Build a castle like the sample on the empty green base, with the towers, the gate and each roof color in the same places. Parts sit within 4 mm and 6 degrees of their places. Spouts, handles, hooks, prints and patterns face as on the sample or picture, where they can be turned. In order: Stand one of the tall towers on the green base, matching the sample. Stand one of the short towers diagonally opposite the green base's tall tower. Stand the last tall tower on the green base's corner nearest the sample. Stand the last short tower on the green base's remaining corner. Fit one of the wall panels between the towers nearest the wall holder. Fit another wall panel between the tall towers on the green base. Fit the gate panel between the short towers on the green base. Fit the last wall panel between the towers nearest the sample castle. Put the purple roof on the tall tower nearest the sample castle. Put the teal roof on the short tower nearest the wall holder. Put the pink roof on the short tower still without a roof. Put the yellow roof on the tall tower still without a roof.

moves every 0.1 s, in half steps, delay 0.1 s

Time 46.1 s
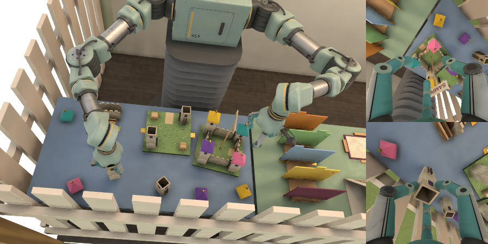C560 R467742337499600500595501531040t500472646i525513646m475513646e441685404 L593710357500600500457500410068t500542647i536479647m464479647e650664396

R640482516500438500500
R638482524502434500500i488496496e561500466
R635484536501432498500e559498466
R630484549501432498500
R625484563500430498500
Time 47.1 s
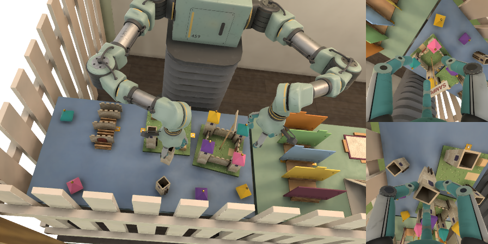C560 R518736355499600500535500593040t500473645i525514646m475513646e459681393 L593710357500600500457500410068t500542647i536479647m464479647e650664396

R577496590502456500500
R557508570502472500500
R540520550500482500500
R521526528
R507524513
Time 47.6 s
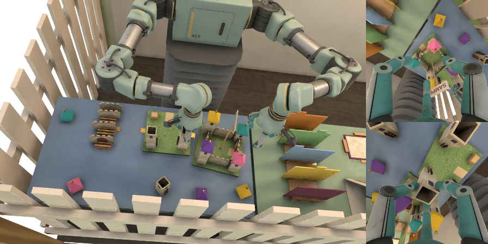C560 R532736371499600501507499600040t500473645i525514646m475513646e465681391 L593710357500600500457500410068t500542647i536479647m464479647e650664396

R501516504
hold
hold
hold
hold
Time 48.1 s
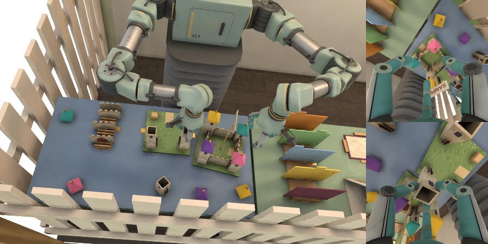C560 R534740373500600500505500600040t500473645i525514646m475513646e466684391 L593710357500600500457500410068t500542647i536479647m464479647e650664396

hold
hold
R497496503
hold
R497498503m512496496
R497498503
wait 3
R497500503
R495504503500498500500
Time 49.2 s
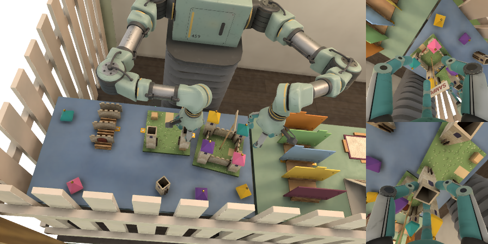C560 R533740373500600500505500600040t500473645i525514646m475514646e466684391 L593710357500600500457500410068t500542647i536479647m464479647e650664396

R495510503
R497514503
R499520502
R499526502
R499530502
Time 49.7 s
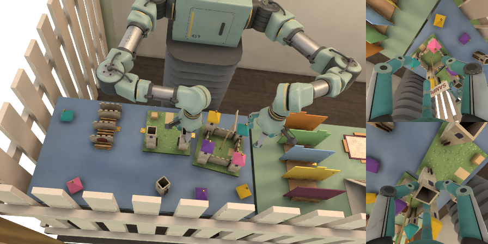C560 R533743373500600500505500600040t500473645i525514646m475514646e465685391 L593710357500600500457500410068t500542647i536479647m464479647e650664396

R499530502
R499524502
R499518502
R499510502
hold
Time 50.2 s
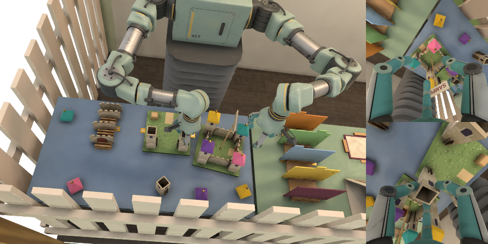C560 R533748373500600501505500600040t500473645i525514646m475514646e465689392 L593710357500600500457500410068t500542647i536479647m464479647e650664396

hold
Rt500504498i491497497m510498497
R499498502t500502499i497499499m503499499
Rt500499500i501500500m499500500
Rt500498500i502501500m498501500
Rt500496500i503501500m498501500
R499496502t500496500i503502500m497502500
R499486502t500495501i504502500m496503500
R499472502t500496501i503502500e502494500
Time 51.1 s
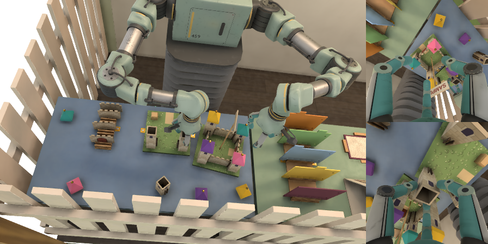C560 R532749373500600500505500600048t500469645i528516646m472515646e465690392 L593710357500600500457500410068t500542647i536479647m464479647e650664396

R496452493498498500500t500497501e500478498
R489440480498492500500e501460496
R476446448497478503500t500498500e497452497
R462458417497464505500t500497500i502501500m499501500
R448476387496450507500
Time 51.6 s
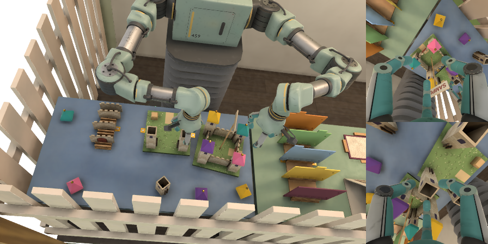C560 R531741370499600500501500600056t500465646i531518646m469518646e465684391 L593710357500600500457500410068t500542647i536479647m464479647e650664396

R443490372496440507500
R439504367494436510500
R439512367494434510500
R441522373495436512500
R447532383495440512500
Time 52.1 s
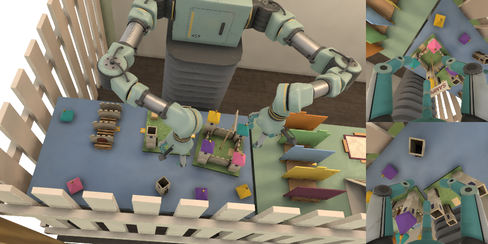C560 R520739345495600496463502593059t500462646i533518646m468518646e467676390 L593710357500600500457500410068t500542647i536479647m464479647e650664396

R458546410496452509500
R472556439498466507500
R484552469
R493540489
R498522499498496500500
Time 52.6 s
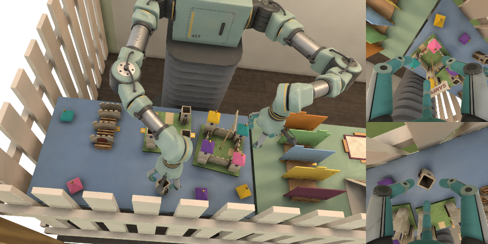C560 R513748327491599493436500577059t500462646i533518646m468518646e476680388 L593710357500600500457500410068t500542647i536479647m464479647e650664396

hold
R499502504
hold
hold
hold
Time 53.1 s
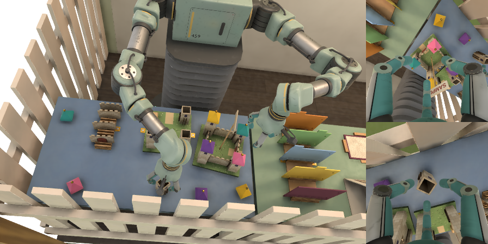C560 R512751326491599492435500576059t500462646i533518646m468518646e477682388 L593710357500600500457500410068t500542647i536479647m464479647e650664396

R499488504497500503500
R499480504493502506500
R499466504490502509500
R501464504490502511500
R501480504492500510500
R501504506494500508500
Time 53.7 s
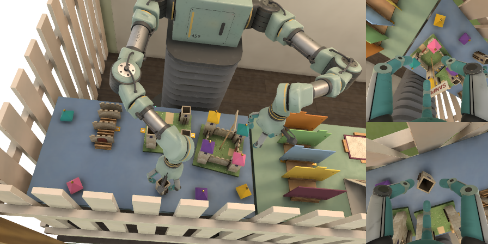C560 R512748326487598488435501576059t500462646i533518646m468518646e476679388 L593710357500600500457500410068t500542647i536479647m464479647e650664396

R501522504
R499522504
R499514502
hold
hold
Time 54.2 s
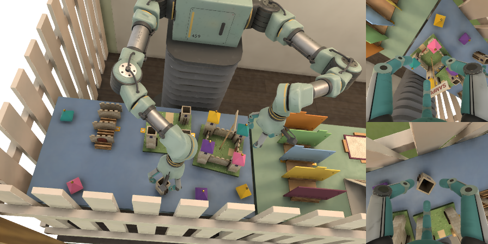C560 R513750326483597485435500576059t500462646i533518646m468518646e476680388 L593710357500600500457500410068t500542647i536479647m464479647e650664396

hold
R499510502500498500500
R497524503
R497546503500498502500
R497558503
R499556502
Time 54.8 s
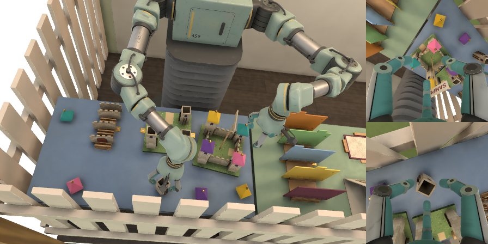C560 R512753326483597485435500576059t500462646i533518646m468518646e477682388 L593710357500600500457500410068t500542647i536479647m464479647e650664396

R499544502t500504500i497499500m503499500
R499526502t500511500i490495500m510495500
R499514504t500511500
Rt500512500i490494500m510494500
Rt500500499i498499499m501499499
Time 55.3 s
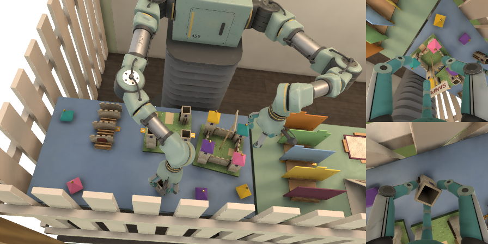C560 R512762326483597485435500576044t500471646i527515647m474515646e479688388 L593710357500600500457500410068t500542647i536479647m464479647e650664396

Rt500501498i494498497m505497497
R499502502t500505497i489495496m509495496
hold
R500496502m509496497
R499486504
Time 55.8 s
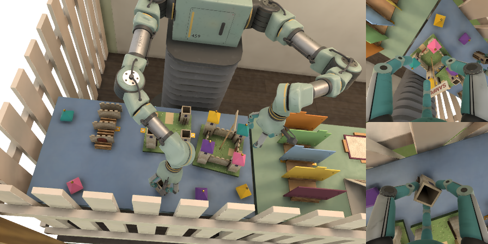C560 R512763326483597485435500576040t500474645i526514646m475514646e479688388 L593710357500600500457500410068t500542647i536479647m464479647e650664396

R499472504
R499446504
R500422506
R503404520500504498500e489450497
R508404539500510498500
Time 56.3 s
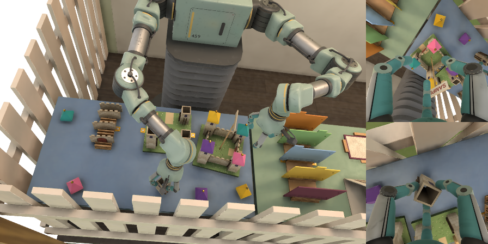C560 R512757326483597485435500576040t500474645i526514646m475513646e477684388 L593710357500600500457500410068t500542647i536479647m464479647e650664396

R514424571501516498500
R521450598502522500500
R521472623502528500500
R518478636502532500500
R510480644501536498500
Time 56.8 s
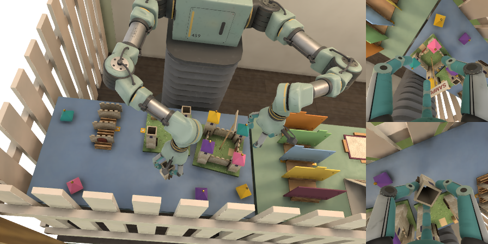C560 R516743340482598487443500582040t500474645i526514646m475513646e470675389 L593710357500600500457500410068t500542647i536479647m464479647e650663396

R502480646502536500500
R494480646502538500500i490496496m510497497
R484480647502538500500
R473480645502538500500
R464482643502538500500e452516523
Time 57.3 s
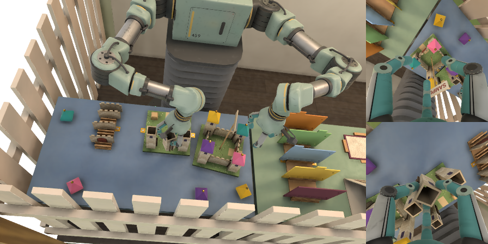C560 R516739368480598492465500594040t500474645i526513646m475514646e461673393 L593710357500600500457500410068t500542647i536479647m464479647e650663396

R455482639502538501500e446522524
R448482635502536501500e445524526
R443482624502534501500e447518528
R444492611502532501500
R454522588502528501500
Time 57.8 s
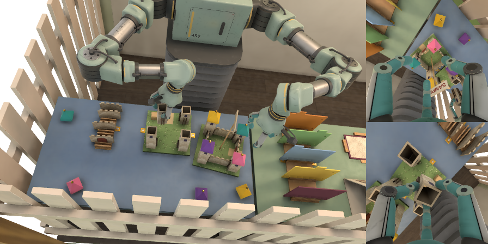C560 R507736395479598497489500599040t500474645i526513646m475514646e450676398 L593710357500600500457500410068t500542647i536479647m464479647e650663395

R464550563503524503500
R480568536
R488574519500510502500
R496560509500504500500
R499542504
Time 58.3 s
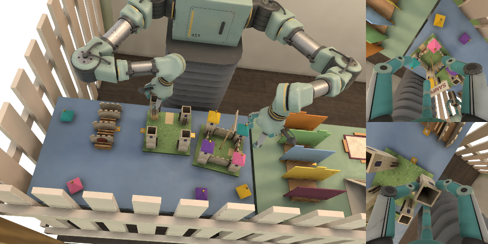C560 R500745408477597502504499600040t500474645i526513646m475514646e444685402 L593710357500600500457500410068t500542647i536479647m464479647e650663395

R500522502
hold
hold
Ri490497497m511498497
hold
hold
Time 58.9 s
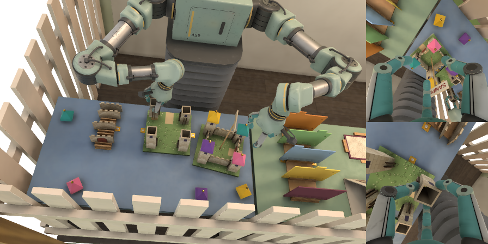C560 R500751408478597502505499600040t500474645i526514646m475514646e444689402 L593710357500600500457500410068t500542647i536479647m464479647e650663395

hold
R503500503500500498500i489497497m510497497
R503504503499502496500
R503512503
R501516504
R501522504
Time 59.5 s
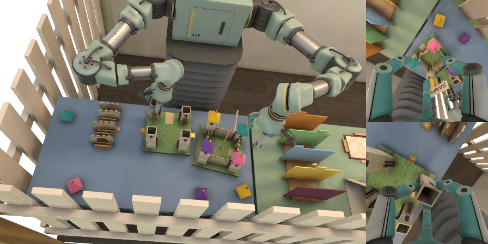C560 R501752408479598502506499600040t500474645i526514646m475514646e444690403 L593710357500600500457500410068t500542647i536479647m464479647e650663395

R501526504
R500530502m511497497
R500530502
R500526502
R500520502
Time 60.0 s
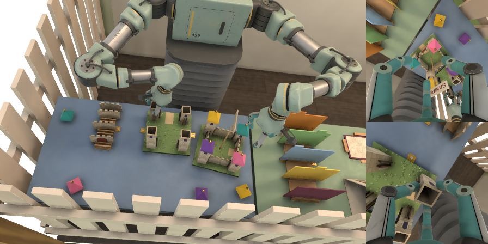C560 R501758408479598502506499600040t500474645i526514646m475514646e444694404 L593710357500600500457500410068t500542647i536479647m464479647e650663395

hold
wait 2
Rt500503499i492497497m508498497
R499498502t500501499i497499499m503499499
Rt500499500i500501500m499500500
Rt500498500i501501500m498501500
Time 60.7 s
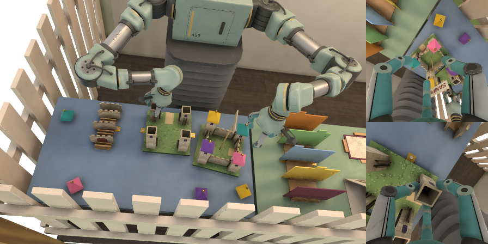C560 R501760408479598502506499600042t500473645i527515646m474514646e444696404 L593710357500600500457500410068t500542647i536479647m464479647e650663395

Rt500497500i502502500m497502500
R500496502t500496500i503502500m497502500
R500488502t500494501i504503501m496503501
R500474502t500494501i502502501
R499446502
R494422501500500498500
